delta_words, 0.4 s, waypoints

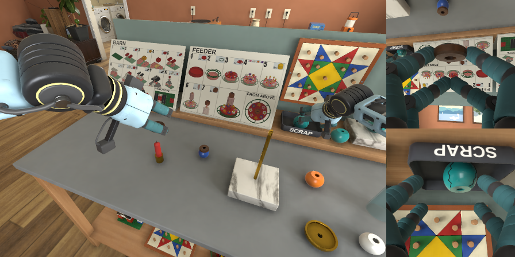R 456 398 564, 19 74 65, -96 0 28, 58, tips 19 -37 131, 19 37 131, -19 37 131, -19 -36 131. L -79 238 341, 38 71 60, -85 0 53, 29, tips 19 22 130, 19 -23 131, -19 -6 125, -19 6 125. Base. Head -11 38. Camera 506, 0 62 79, 100 0 0

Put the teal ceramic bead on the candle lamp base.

R right 90 down 14 near 95 cw 1 close 1t499500500i500500500m500501500r500500500 L right 0 close 15t500481493i500531487m500511494r500489494 B500500500
